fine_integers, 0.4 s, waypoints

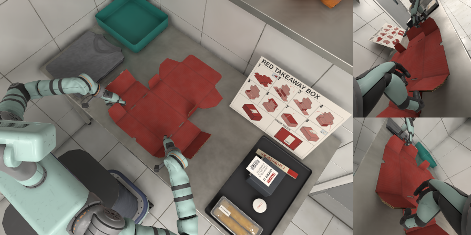R 426 -158 55, 5 5 -100, 61 79 8, 23, tips 14 16 89, 13 67 91, 5 36 62. L 428 171 55, 5 -6 -100, -60 79 -7, 24, tips 13 -15 89, 13 -68 91, 5 -37 63. Base. Camera 188 -396 1185, 31 25 -92, 65 -76 1
42560,-15756,5474,10005,29426,1070,2350,1367,1571,8884,1305,6712,9098,522,3649,6226,42793,17119,5483,-9931,29465,-1066,2424,1350,-1545,8895,1329,-6795,9103,509,-3664,6265,0,0,0

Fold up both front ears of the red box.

42604,-15590,4816,10162,29392,1225,2604,2269,1150,8830,1279,6722,9098,523,3649,6250,42880,16968,4840,-10069,29430,-1222,2759,2247,-1076,8922,1311,-6726,9127,468,-3634,6204,-4,1,2
